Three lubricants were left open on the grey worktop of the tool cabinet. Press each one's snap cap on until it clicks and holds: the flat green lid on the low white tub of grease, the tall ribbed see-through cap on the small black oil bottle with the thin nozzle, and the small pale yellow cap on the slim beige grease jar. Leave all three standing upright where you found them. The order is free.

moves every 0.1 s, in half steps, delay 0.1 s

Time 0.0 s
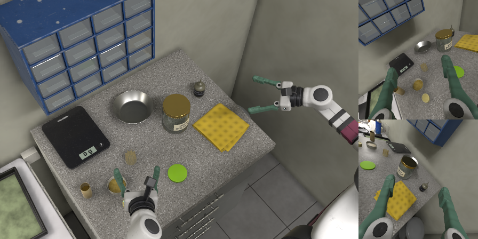C557 R573763444409533526518476595100e660750384 L484763373484534592599509514100e523752271

hold
L511502508495502498500
L527504520486506499496
L541506532476510497500
L551510543470514496497
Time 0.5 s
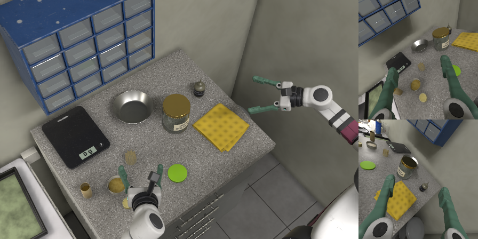C557 R573763444409533526518476595100e660750384 L490764378489546588599509507095e521752275

L556512544466516496500
L556510544463516495500
L556508544465514494500
L558508543465514494495
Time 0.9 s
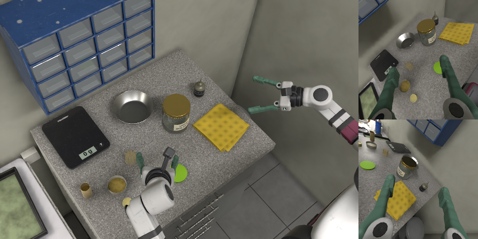C557 R573763444409533526518476595100e660750384 L503766388500568574600506495092e521752293

L558510543465516494500
L558510543466516496500
L549524535471514498500
L533548523480508497500
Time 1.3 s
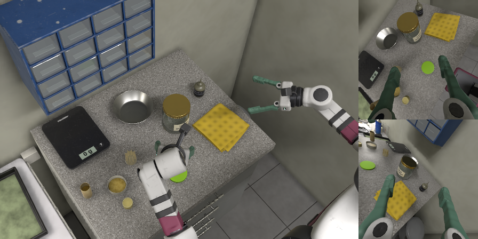C557 R573763444409533526518476595100e660750384 L514771397508583556599501483088e525749312

L517550511489504497500
L505530502
L499516498
L499508498500500500500
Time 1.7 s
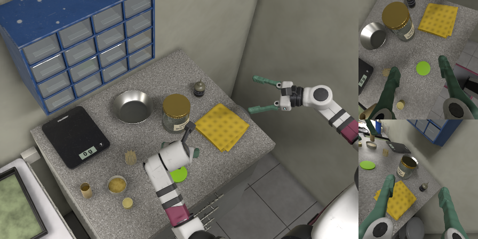C557 R573763444409533526518476595100e660750384 L516778398510584553598500482088e528749314

L500504500
hold
hold
hold
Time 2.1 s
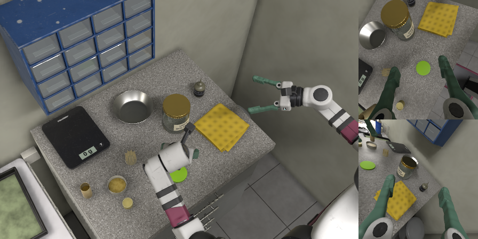C557 R573763444409533526518476595100e660750384 L516778398510584553598500482088e528749314

hold
R499504498 L499504498
R500514500e500516500 L500516500e502516499
R500528500e503530501 L502530499e500532500
R501542502e500540500 L500540500e502542499
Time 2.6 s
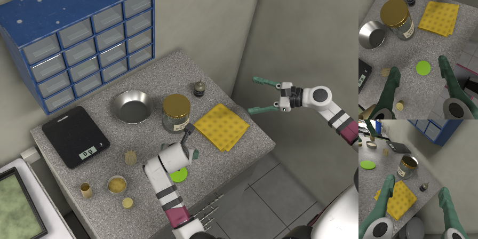C557 R573765444409533526518476595100e660754384 L516781398510584553598500482088e528753314

R501552502e498544496 L499550503e502542499
R500550500e498544496 L500550500e502544499
R499544498e499542498 L501544497e502542499
R500540500e500540500 L499540498e502540499
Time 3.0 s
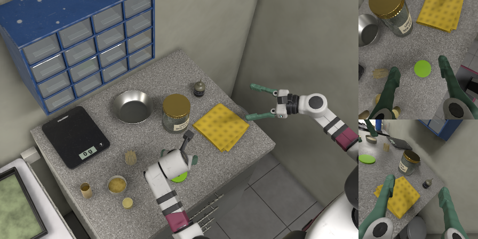C557 R573776444409533526518476595100e659763383 L516792398510584553598500482088e528762313

R502538499e501540502 L500538500e500540500
R500538500e501540502 L500538500e500540500
R500540500e500540500 L500540500e500540500
R500538500e500540500 L500540500e500540500
